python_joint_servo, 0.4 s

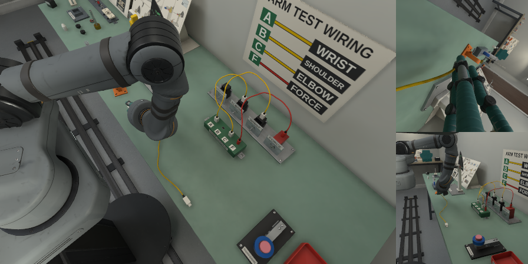R joints -64 96 71 124 55 57 -12, 352 248 68, 1 82 -57, -94 21 28, 19. Torso joints 813. Base. Camera 231 -270 706, 33 36 -87, 75 -67 1
arm.servo_j([-1.109, 1.667, 1.241, 2.164, 0.952, 0.991, -0.217])
arm.gripper.move(0.019)
torso.move(0.813)
base.move(0.000, 0.000, 0.000)

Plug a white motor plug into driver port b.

arm.servo_j([-1.099, 1.600, 0.877, 2.229, 0.797, 0.801, -0.144])
arm.gripper.move(0.010)
